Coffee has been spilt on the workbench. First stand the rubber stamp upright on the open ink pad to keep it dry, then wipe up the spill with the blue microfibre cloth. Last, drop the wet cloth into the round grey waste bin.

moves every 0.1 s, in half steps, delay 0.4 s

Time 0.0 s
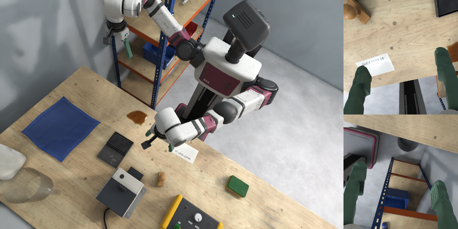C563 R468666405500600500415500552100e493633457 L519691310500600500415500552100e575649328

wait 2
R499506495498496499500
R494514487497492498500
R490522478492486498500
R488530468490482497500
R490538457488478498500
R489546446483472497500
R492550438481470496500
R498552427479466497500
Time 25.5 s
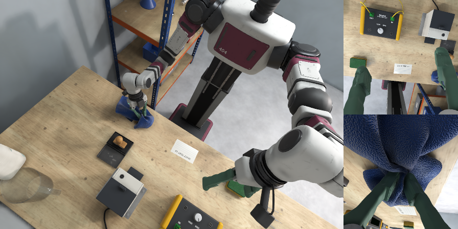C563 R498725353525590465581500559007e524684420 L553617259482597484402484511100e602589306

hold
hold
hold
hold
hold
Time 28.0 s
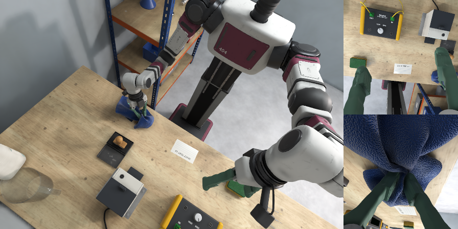C563 R498725353525590465581500559007e524684420 L553617259482597484402484511100e602589306

R502506501
R504508498
R510506490
R519504479
R526504471
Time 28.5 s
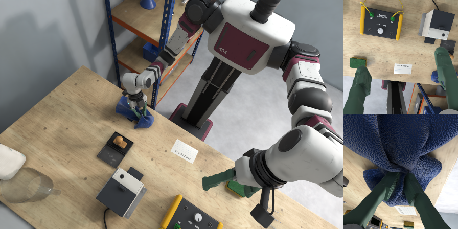C563 R498726353525590465581500559007e524684420 L553617259482597484402484511100e602589306

R528504470
R532504479
R536504493
R532504521
R518504545
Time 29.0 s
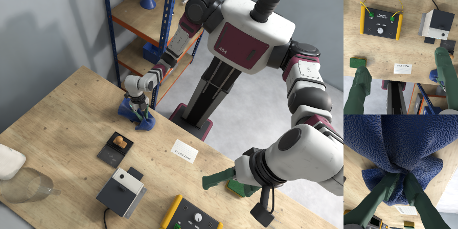C563 R503726348525590465581501559007e529685414 L553616259482597484402484511100e602589306

R489506551
R462506547
R445506545
R438506541
R436506540
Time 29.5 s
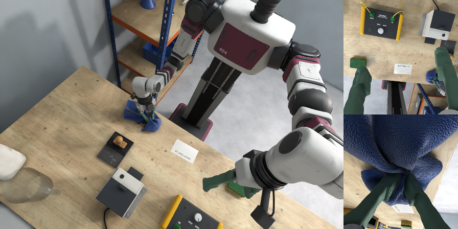C563 R508726354525590464580501559007e534687419 L554617259482597484402483511100e602589306

R437506538
R439506527
R440504512 L500500500
R444504484
R453506457
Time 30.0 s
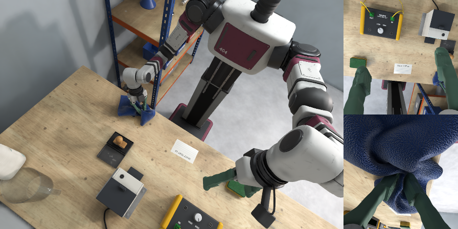C563 R493726364526590464580500559007e518682431 L553617259482597484402484511100e602588306

R470504444 L495502497
R490502441
R518504448
R542502455
R556502458
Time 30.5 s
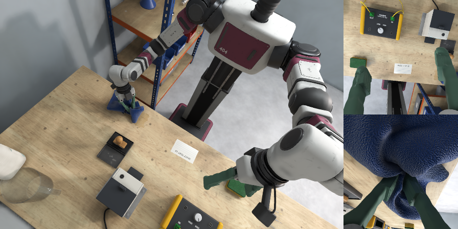C563 R482727360526590465581500559007e509677423 L553616260482597484402484511100e602589306

R561504461
R560504463
R558504466
R555504481
R551504499
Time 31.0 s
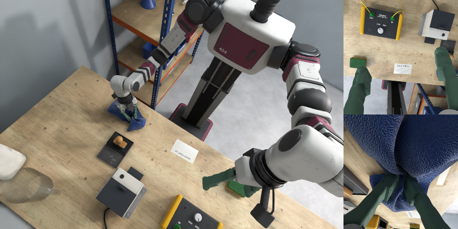C563 R492727346526590465581500559007e518681412 L553616259482597484402484511100e602589306

R536504525
R515504543
R484506548
R455506546
R440506544
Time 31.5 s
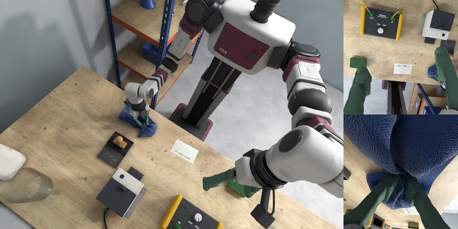C563 R505727343525590464581501559007e530685410 L553617259482597484402484511100e602589306

R435506541
R435506541
R435506541
R432506542
R428506542 L498500499
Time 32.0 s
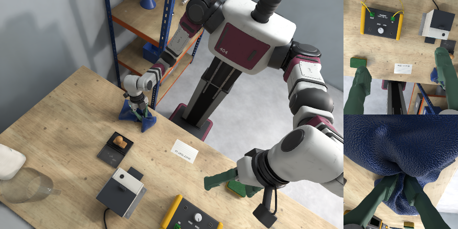C563 R497727354526590464581500559007e520683421 L554616259482597484402483511100e602589306

R424506544
R420506547
R420506547
R424506544
R439506534
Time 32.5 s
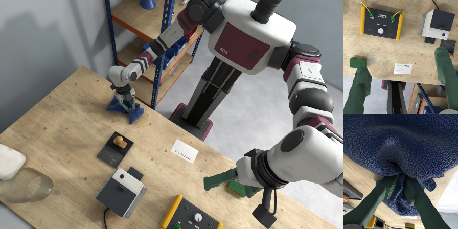C563 R479727364526590464580500559007e506675429 L554616259482597484402483511100e602588306

R456506525
R475506516
hold
hold
L495500501
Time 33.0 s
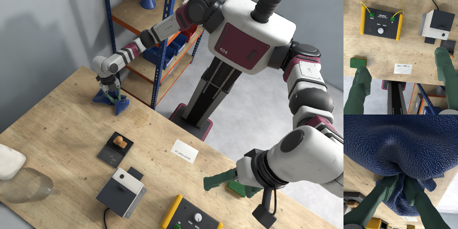C563 R462727374526590464580500559007e496667430 L554616259482597484402483511100e602588306

R497500501500500500500
R495488504
R492472509500498500500
R494444515502492501500
R497418521504486500500
